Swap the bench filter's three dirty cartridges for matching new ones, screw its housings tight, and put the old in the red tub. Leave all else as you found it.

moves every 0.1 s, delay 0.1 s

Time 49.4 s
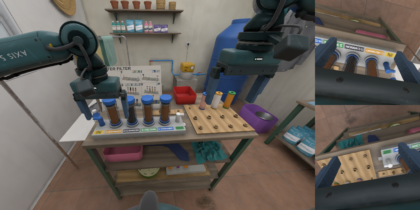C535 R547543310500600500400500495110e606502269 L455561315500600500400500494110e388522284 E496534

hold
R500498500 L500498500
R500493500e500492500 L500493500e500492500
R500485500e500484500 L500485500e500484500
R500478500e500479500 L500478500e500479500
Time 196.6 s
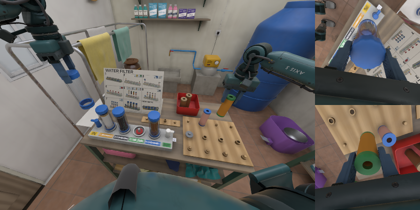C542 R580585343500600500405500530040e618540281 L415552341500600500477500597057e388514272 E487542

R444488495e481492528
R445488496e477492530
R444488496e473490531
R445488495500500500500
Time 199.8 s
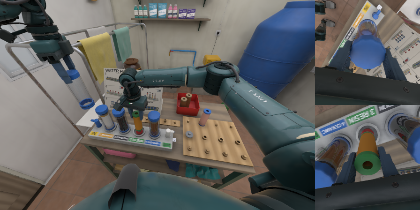C542 R472604338500600500405500530040e543542322 L415552341500600500477500597057e388514272 E487542

R500515500
R501514500
R501509500
hold
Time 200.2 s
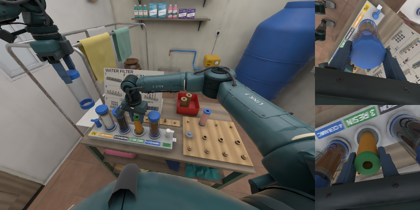C542 R472611338500600500405500530040e543546322 L415552341500600500477500597057e388514272 E487542

hold
hold
R501503500500500500516
Re501497500
hold
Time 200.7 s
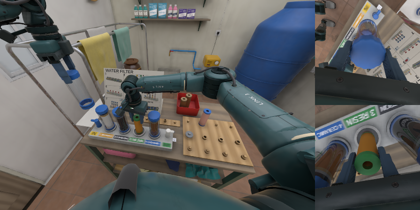C542 R472611338500600500405500530044e543546322 L415552341500600500477500597057e388514272 E487542

hold
hold
hold
R500491500
R500478500
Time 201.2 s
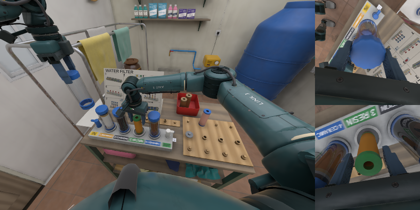C542 R472612338500600500405500530056e543546322 L415552341500600500477500597057e388514272 E487542

R501464500
R503454500
R508453500
R517461499
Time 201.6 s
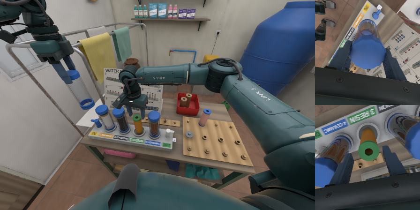C542 R472598338500600500405500530056e545539322 L415552341500600500477500597057e388514272 E487542

R528475499
R538490498
R546501497500500499478
R550505497
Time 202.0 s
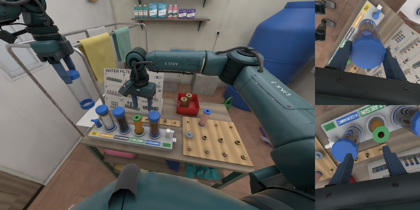C542 R483587337499600500405499530056e556533322 L415552341500600500477500597057e388514272 E487542

R551507498499500500500
R552507498
R552509497
R552511497
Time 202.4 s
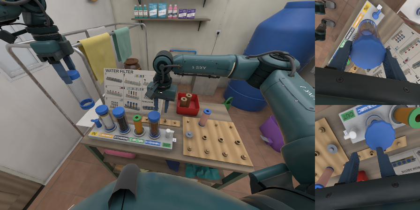C542 R502589336499600500405499530034e576535317 L415552341500600500477500597057e388514272 E487542

R550514497e543504477
R549518498
R546523498
R542530498
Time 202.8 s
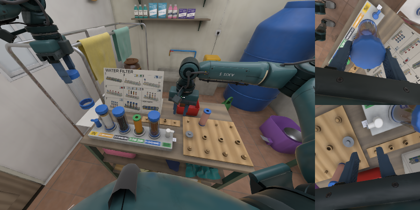C542 R526595334500600500405500530034e595537308 L414552341500600500477500597057e388514272 E487542

R535537498
R527542499
R518542499
R510536499
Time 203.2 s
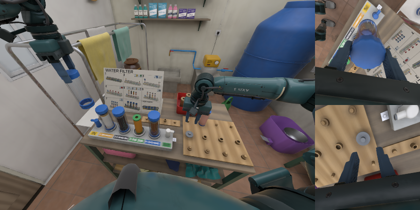C542 R541609333500600500405500530034e606544299 L415552341500600500477500597057e388513272 E487542

R504524499
R501511500
hold
hold
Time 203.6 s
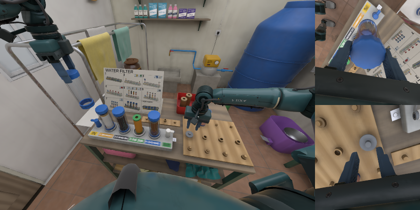C542 R544620332500600500405500530034e606547298 L415552341500600500477500597057e388513272 E487542

R499511501
R499523502e496505504
R500529501e494507505
R500526501
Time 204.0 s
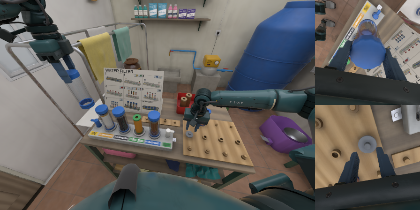C542 R544625333500600500405500530034e605549299 L415552341500600500477500597057e388514272 E487542

R500520499
R500513499
R500506500
hold
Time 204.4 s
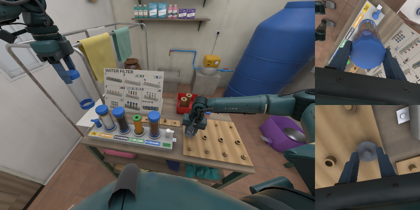C542 R544634333500600500405501530034e604552300 L415552341500600500477500597057e388514272 E487542

hold
R500499500500500501466
hold
hold
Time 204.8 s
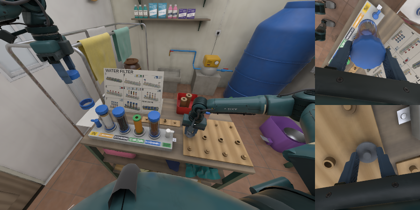C542 R544635333500600500405500530034e604552300 L414552341500600500477500597057e388514272 E487542

hold
hold
hold
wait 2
R500485500
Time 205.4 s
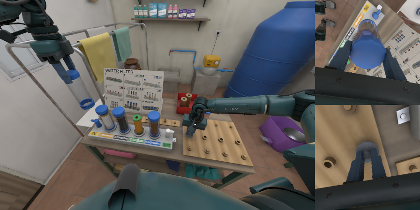C542 R544635333500600500405500530014e604552300 L415552341500600500477500597057e388514272 E487542

R500469500
R498455500
R496450501
R491448502500500499500
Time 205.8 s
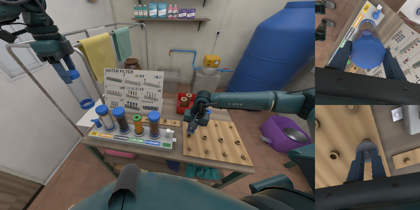C542 R543624333499600500405499530014e606548298 L415552341500600500477500597057e388514272 E487542

R486450502e494482508
R478452502e486480513
R471455503
R464463504
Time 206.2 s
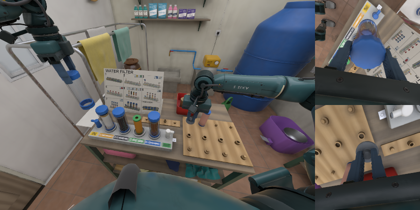C542 R537602334500600500405500530014e603541301 L414552341500600500477500597057e388514272 E487542

R458468506
R453477506
R450484506
R448491507
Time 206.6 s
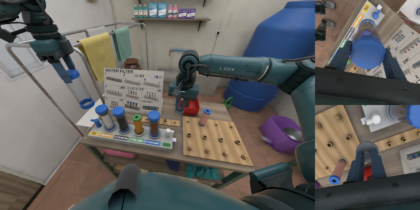C542 R520588336500600500405500530014e590535311 L415552341500600500477500597057e388514272 E487542

R447495507
R446498507e451494515
R447500507
R448501507501500500500
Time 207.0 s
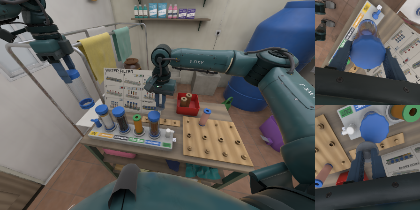C542 R501585339500600499405500530014e569533319 L415552341500600500477500597057e388513272 E487542

R449502507
R457503506
R468505504
R483504503
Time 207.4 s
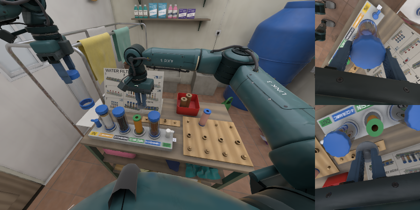C542 R477586343501600499405501530014e548533322 L415552341500600500477500597057e388514272 E487542

hold
hold
hold
R499508492
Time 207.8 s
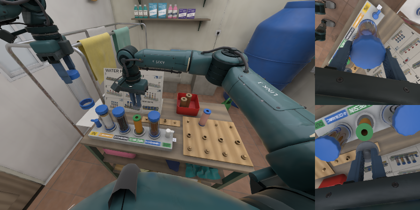C542 R473587344500600500405500530014e543533322 L415552341500600500477500597057e388514272 E487542

R497515485
R497519484
R498517489
R499517494
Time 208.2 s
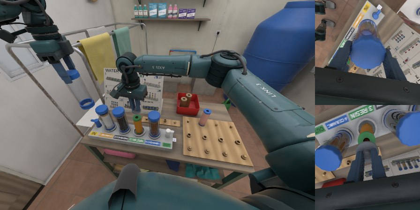C542 R472592339500600500405500530014e544536322 L415552341500600500477500597057e388514272 E487542

R500516498
R500514500
R500513500
hold
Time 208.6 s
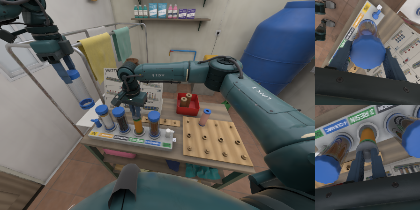C542 R471598337500600500405500530014e544539322 L415552341500600500477500597057e388514272 E487542

R500503500
hold
hold
R500501500500500500516
hold
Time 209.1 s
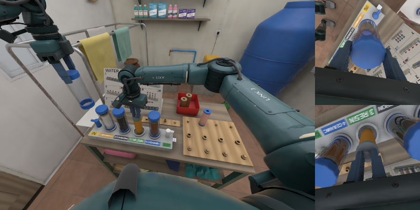C542 R471601338500600500405500530014e544540322 L415552341500600500477500597057e388514272 E487542

hold
hold
R501492500
R501479500
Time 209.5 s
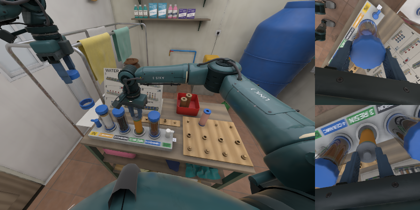C542 R471601338500600500405500530030e544540322 L415552341500600500477500597057e388514272 E487542

R507469500 L507499499
R518467499 L520498498
R531472499 L534496497
R543478499 L545495497
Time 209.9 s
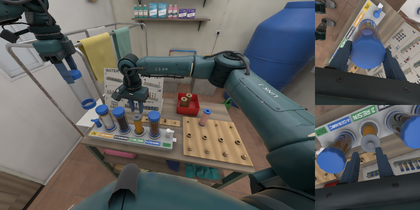C542 R474592338500600500405499530030e548535322 L417552341500600500477500597057e389513273 E487542

R549486499499500500504 L549495497
R551492499e547495492 L550495497
R552496499 L550496496
R552498498 L550498496
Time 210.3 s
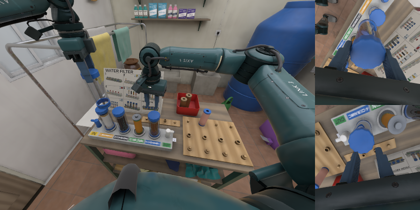C542 R491584337499600500405499530030e566532320 L435550339500600500477500597057e397510278 E487542

R552500498 L549500497
R552501499 L549503497
R552502499 L545508497
R551502499 L537514497
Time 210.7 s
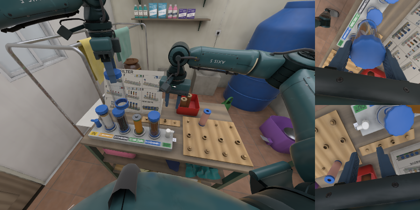C542 R516583336499600500405499530034e587533312 L459550337500600500477500597057e408508283 E487542

R552502499 L525520498
R552502499e538503468 L511524499
R552502499 L502526500
R550501499 L499525500
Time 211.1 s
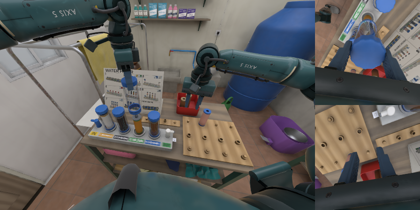C542 R538584335499600500405499530034e604535300 L470558336500600500477500597057e414511287 E487542

R545501500 L500518500
R537501500 L500508500
R525501499
R511501499
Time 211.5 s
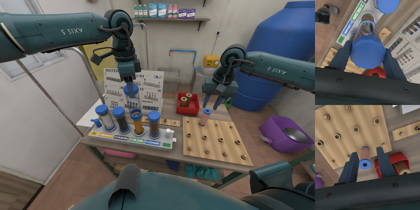C542 R557584334499600500405500530034e614538287 L470566337500600500477500597057e412514288 E487542

R502500500
hold
hold
L499501500
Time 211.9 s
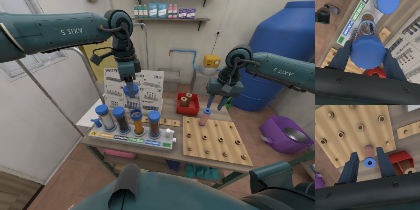C542 R560585333500600500405500530034e616538285 L470566336500600500477500597057e412514288 E487542

L499503501
L499508501
L500512500
L500518500
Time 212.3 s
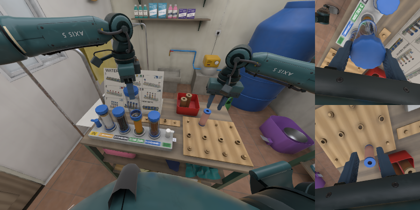C542 R560584334500600500405500530034e616538286 L470568337500600500477500597057e412515288 E487542

L500524500
L500533500
L500541500
L500542500
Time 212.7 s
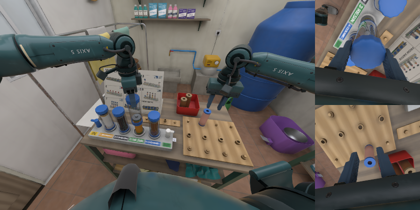C542 R560584334500600500405500530034e616538286 L470578337500600500477500597057e411520289 E487542

L500538500
L500529500
L500520500
L500510500
